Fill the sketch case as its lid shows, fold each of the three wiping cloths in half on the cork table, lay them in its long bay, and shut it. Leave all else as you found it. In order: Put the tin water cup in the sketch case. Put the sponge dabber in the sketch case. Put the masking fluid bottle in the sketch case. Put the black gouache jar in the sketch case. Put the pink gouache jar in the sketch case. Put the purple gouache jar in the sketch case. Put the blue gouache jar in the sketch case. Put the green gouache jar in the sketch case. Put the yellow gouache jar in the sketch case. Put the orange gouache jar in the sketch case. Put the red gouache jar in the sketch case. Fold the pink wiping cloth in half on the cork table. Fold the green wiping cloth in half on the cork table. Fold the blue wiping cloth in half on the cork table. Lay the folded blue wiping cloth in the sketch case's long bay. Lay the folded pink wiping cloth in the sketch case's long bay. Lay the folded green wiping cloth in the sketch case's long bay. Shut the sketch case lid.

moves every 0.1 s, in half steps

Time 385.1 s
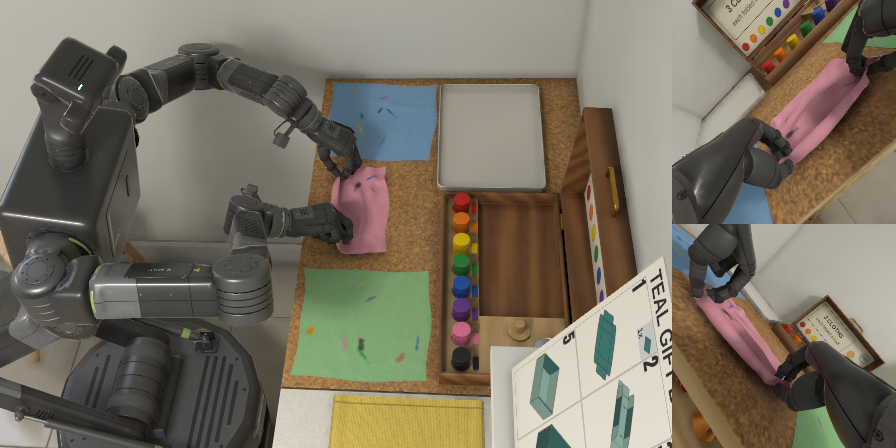C550 R468854532547588496585456530000t516541623i524556625m506555625r490543556l478541551e434788455 L468855581501600500403501526000t516458622i523444625m506442624r490457556l478458551e390825641

hold
Lm500502500
hold
L498498499
R501494498 L498494499501500498500i499503499
R501488498 L501490498501502496500t500496499m500502499
R506480499 L505484496500504493500
R506474499501500503500 L509476497499506490500
R511468498 L512468496500506488500i500503499
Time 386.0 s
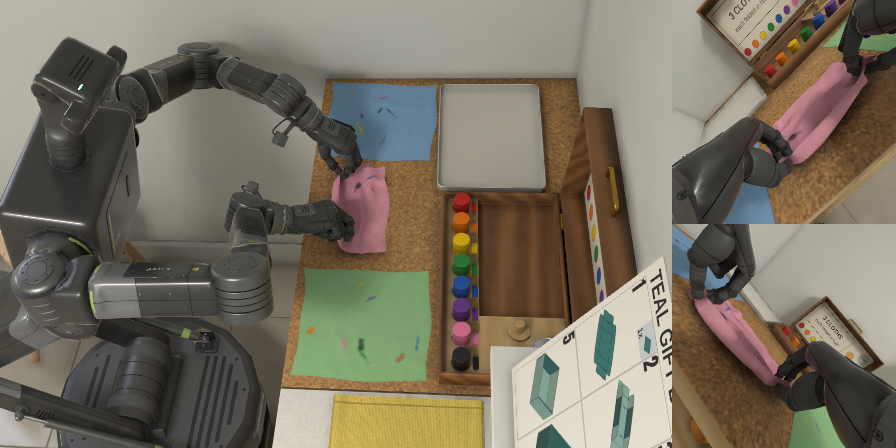C550 R469851532546589496585457530000t516541623i524556625m506555625r490543556l478541551e434786455 L469853580504600500404504528000t516458622i523444624m506444624r490457556l478458551e389824641

R514462497501500503500 L515462495500506488500
R518456498501500503500 L518456495500506486500
R520452499501500506500 L522452495500508486500t500496499m500502500
R521450497501500506500 L525448498500508486500
R521450497501500506500 L527448496500506486500
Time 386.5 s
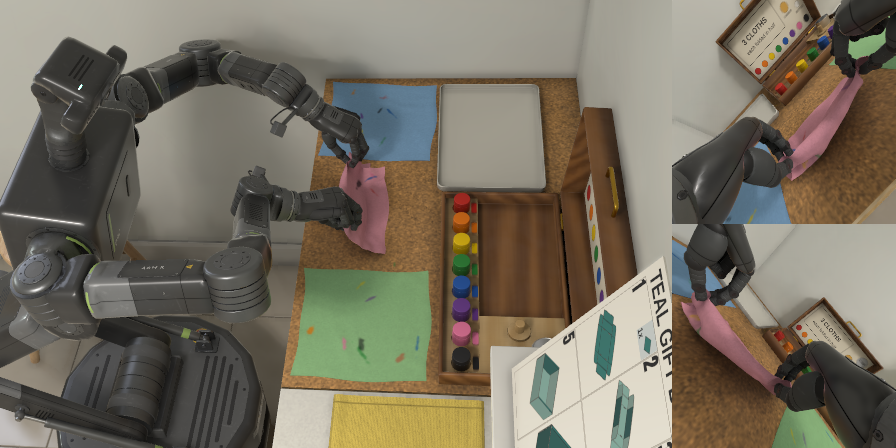C550 R473842532543590496587460530000t516541623i524556625m506555625r490543556l478541551e433779452 L475843580515599499407515533000t516457623i524444624m506444624r490457556l478458551e392822641

R524450496 L527448496500506486500i499504499
R524450496499500504500 L525452495500506488500
R523452498499500504500 L527450496499504490500
R524450496501500506500 L527450496499502490500t500495498m500502499
R524452496 L527450496499502490500
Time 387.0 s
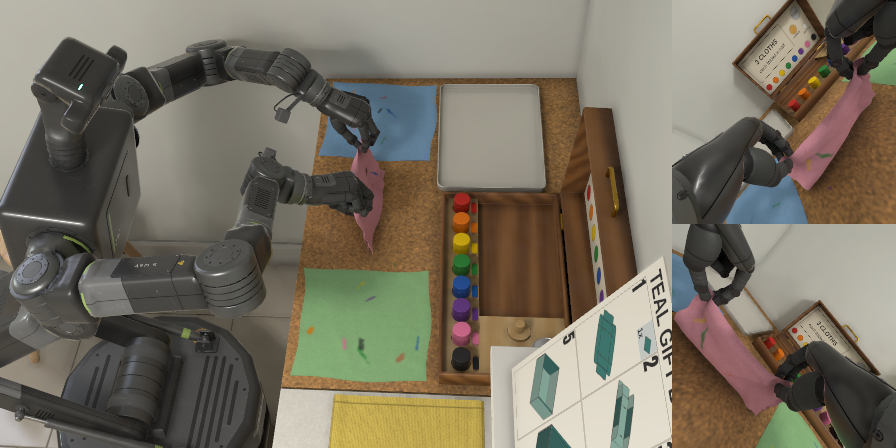C550 R479831532539592496588463530000t516541623i524556625m506555625r490543556l478541551e431772450 L482832579524597498410523537000t516457623i523445625m506444624r490457556l478458551e397821639

R524450496501500503500 L527450496500502493500
R524452496501500503500 L528450494500500493500
R527452496502500504500 L528450494499500494500
R529456495502500504500 L531452496500500493500
R532460495501500503500 L534456496500500493500
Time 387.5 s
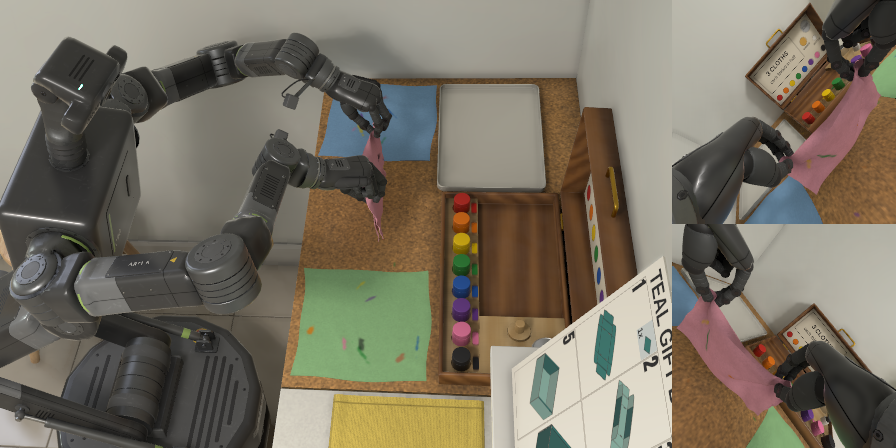C550 R486820531536593497589466529000t516541623i524556625m506555625r490543556l478541551e430767448 L489821578530595497412528537000t516457623i523445625m506444624r490457556l478458551e404820636

R534468496501500503500 L537466495
R534476496 L537474495499500494500
R532482495 L534480496
R527486496499500502500 L527484496501500496500
R519490496 L519488496501500496500
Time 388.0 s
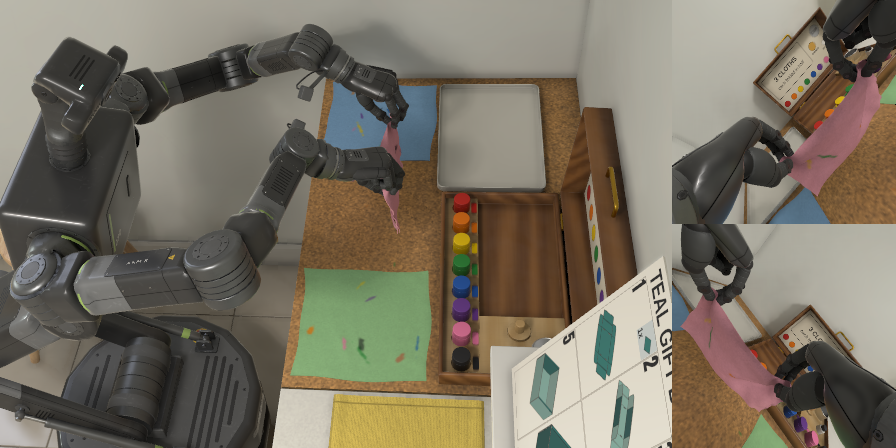C550 R494815530535594497590468529000t516541623i524556625m506555625r490543556l478541551e430765449 L498815577533594497413532537000t516457623i523445625m506444624r490457556l478458551e411819631

R513492499 L514492497
R507494497 L508494498
hold
hold
hold
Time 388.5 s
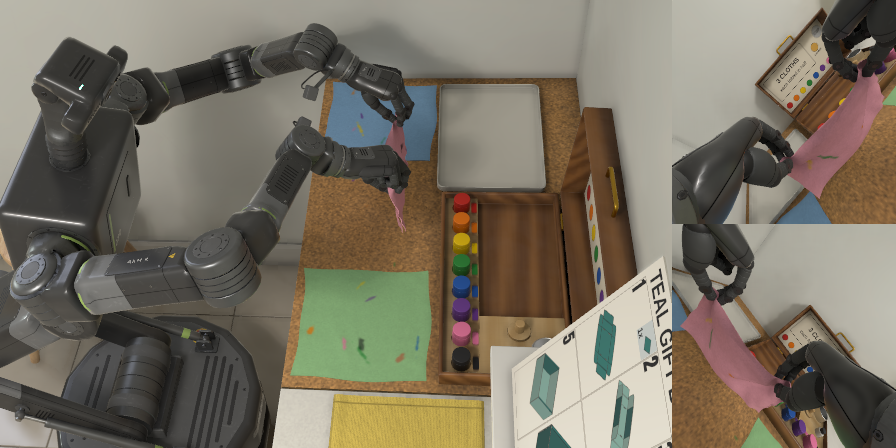C550 R496814530534594497590468530000t516541623i524556625m506555625r490543556l478541551e430765450 L500814577534594497413533537000t516457623i523445625m506444624r490457556l478458551e412819630

hold
hold
hold
hold
hold
hold
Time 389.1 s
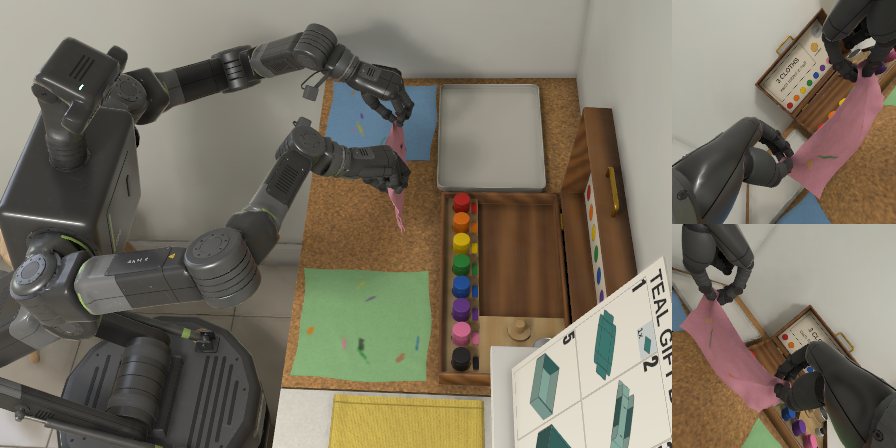C550 R496814530534594497590468530000t516541623i524556625m506555625r490543556l478541551e430765450 L500814577534594497413533537000t516457623i523445625m506444624r490457556l478458551e412819630

hold
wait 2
R501500498 L499500497
R504506498 L504504498
R508512498501500498500 L509510497
R511516498 L512516496499500497500
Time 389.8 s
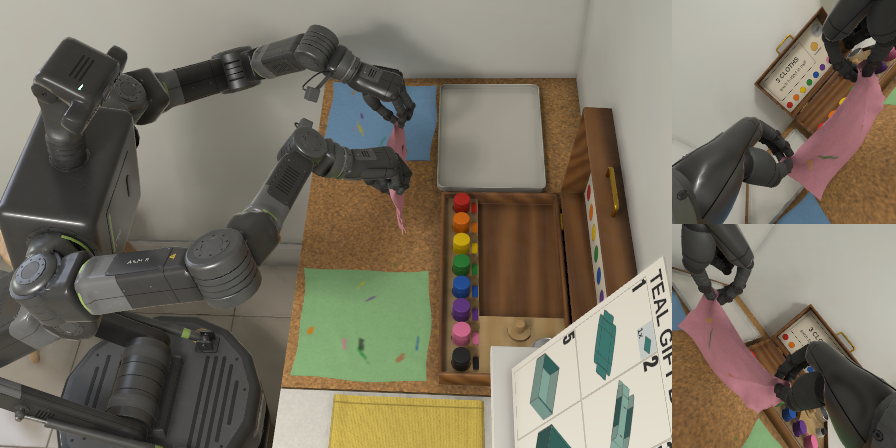C550 R497815530534594497590468529000t516541623i524556625m506555625r490543556l478541551e430766450 L501816577534594497413533537000t516457623i523445625m506444624r490457556l478458551e413820630

R515522495501500496500 L515520495
R515526495 L514526497501500496500
R511530498501500496500 L511530498501500496500
R504534498 L502534497
R493534500499500497500 L491534499499500497500
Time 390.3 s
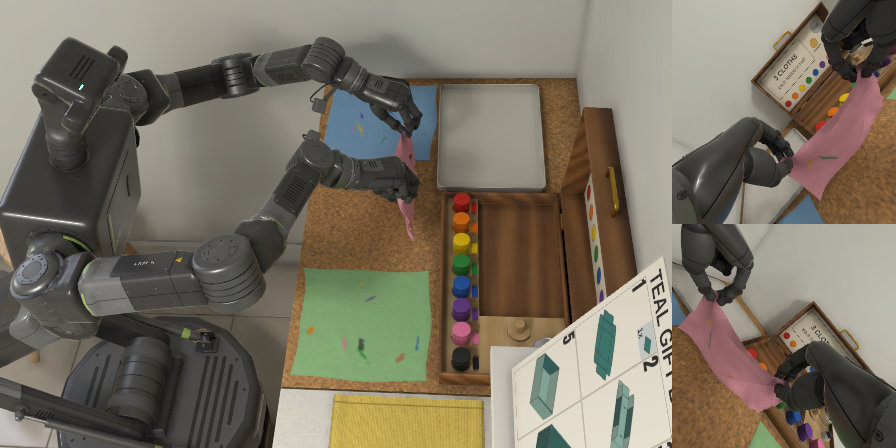C550 R500822530537593497589466529000t516541623i524556625m506555625r490543556l478541551e431771451 L505823577537593497414535537000t516457623i523445625m506444624r490457556l478458551e411823629

R481532500499500497500 L481530500499500497500
R471526500499500497500 L470526502499500497500
R466522501501500496500 L466520501501500496500
R464518500 L463518502501500496500
R463520502499500497500 L464518500
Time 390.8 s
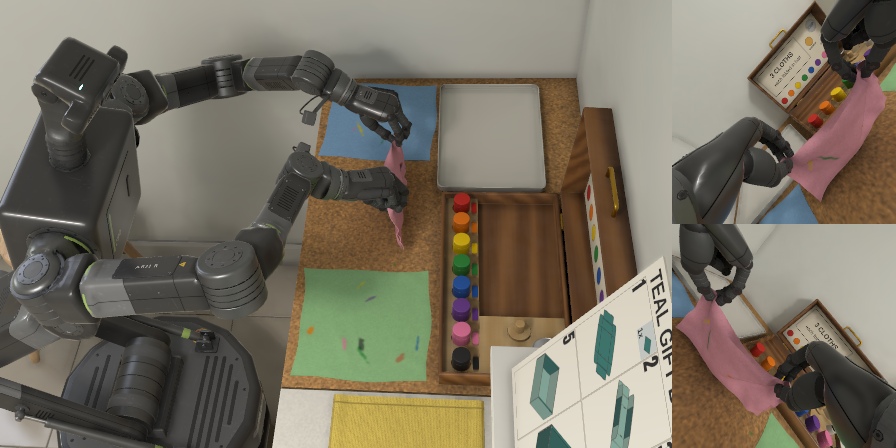C550 R495829531539592497588463529000t516541623i524556625m506555625r490543556l478541551e432774450 L499829577539592497415538537000t516457623i523445625m506444624r490457556l478458551e404826633

R464520500499500497500 L464518500499500497500
R463520502499500497500 L464520500499500497500
R464520500499500497500 L464520500499500497500
R466520501499500497500 L466520501499500497500
R466522501499500497500 L466522501499500497500
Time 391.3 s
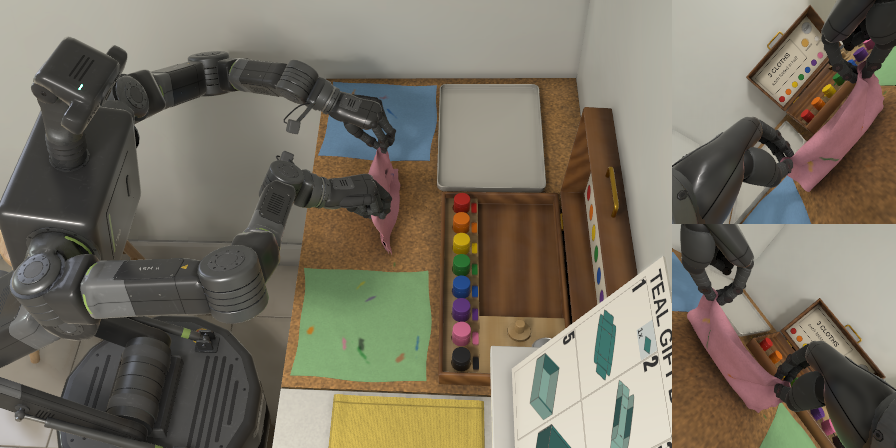C550 R487834531541591497587462530000t516541623i524556625m506555625r490543556l478541551e432776450 L491834578542591496416540537000t516457623i523445625m506444624r490457556l478458551e395827637

R466522501501500496500 L466522501499500497500
R466524501501500496500 L466522501501500496500
R468526501 L468524501
R470526502499500497500 L470526502
R470528502499500497500 L471528500499500497500
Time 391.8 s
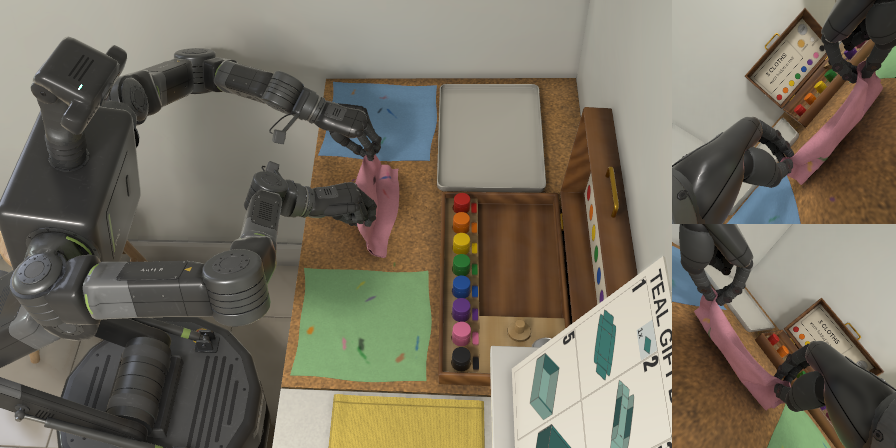C550 R479840532544590497586459530000t516541623i524556625m506555625r490543556l478541551e433780451 L483840579544590496417542537000t516457623i523445625m506444624r490457556l478458551e386827641

R471530500499500497500 L473528501
R473530501499500497500 L474530500501500496500
R474530500499500497500 L474530500
R474530500499500497500 L474530500
R474528500499500497500 L473528501
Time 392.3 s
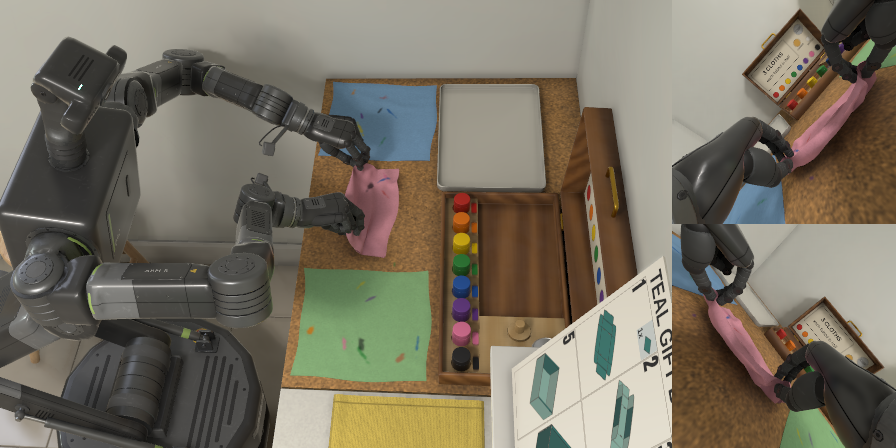C550 R474848532546589496585457530000t516541623i524556625m506555625r490543556l478541551e433785453 L477848579546589496418544537000t516457623i523445625m506444624r490457556l478458551e378829642

R475526502 L476524501501500498500
R478520500 L478522500
R483516501 L483516501
R487512498 L487512498
R491508499 L489508498
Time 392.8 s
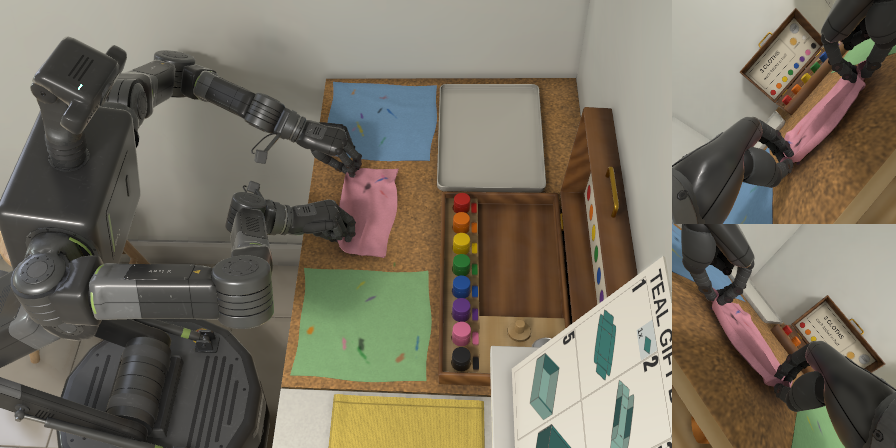C550 R469853533547588496585457530000t516541623i524556625m506555625r490543556l478541551e434789455 L473853580547588496418545537000t516457623i523445625m506444624r490457556l478458551e372830643

R494502498 L494502498
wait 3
R498498499
Rt500506498i499496499m500497499l500500501 Lt500497499i500503499m500501499l501501501
R496498499t499496500i499504500m500505500r499500503l500500503 L496498499t500506501i500496501m500494501r500502503l501502503
R494498498t499485501i500513500m500513500r500498508l501498507 L494498498499500502500t499517502i500487501m500487501r500502507l501502506e498490506
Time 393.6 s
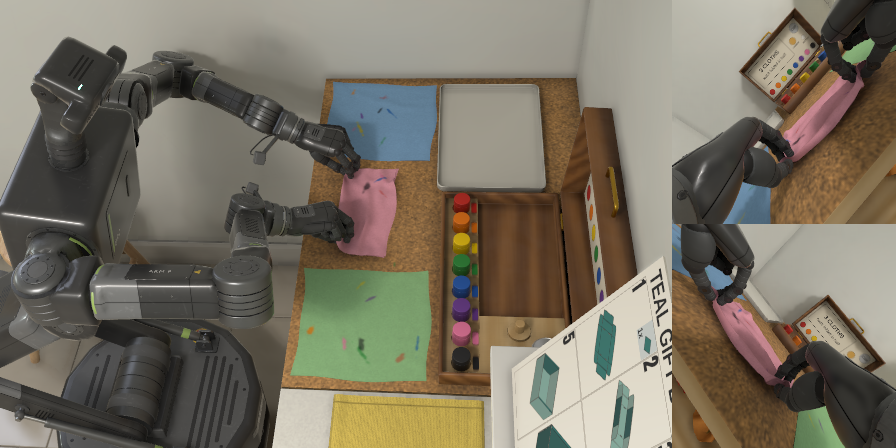C550 R468854533546588496585457530002t516540623i523557625m506557624r490543557l478541552e434789455 L472854580546588496418544537002t516460623i523443625m507442624r490458558l478459552e372830643

R491498499502500501500t499480501i500516500m500516500r500498506l501498505 L493496500t499521501i500483500m500484501r500502508
R491498499501500503500l500499503 L494496498t500516501i500487500r500501506l500501503
R491498499r500500502l500500502 L493498500501500503500t500510500r500501503l500500502
R491500499501500503500t500494501m500502501r500500502 L491500499t500507500r500500502l500500502
R491500499t500493501r500500502 L491500499501500503500t501508501
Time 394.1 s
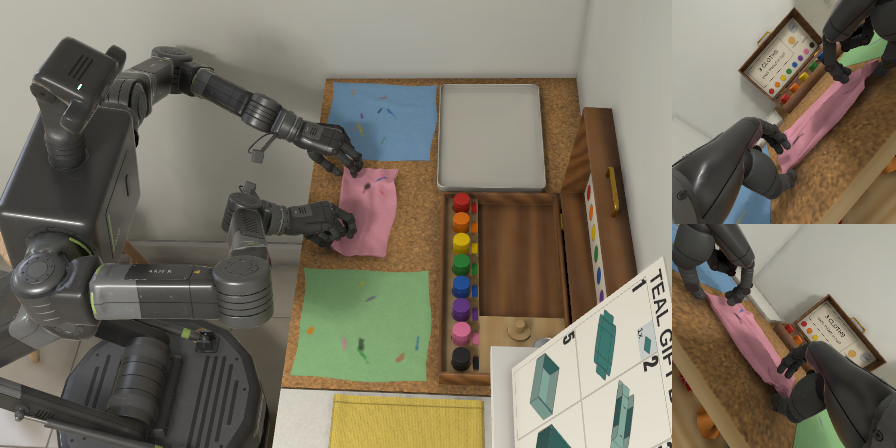C550 R467854533545589496586458530031t515526624i524572625m506572625r490541564l478540558e434789455 L471853580545589496418543537032t515475623i523428625m507427625r490460565l478460558e372828644

R491500499501500503500t500493501r500500502l500500501 L491500499t501509501r500500501
R491500499t501492501 L491500499501500503500l500500501
Rt501491501r500499501 Lt501509501
Rt501490501l501500501
Rt501490501 Lt501509502l501501501
Rt501489501 Lt501510502
Rt501489502
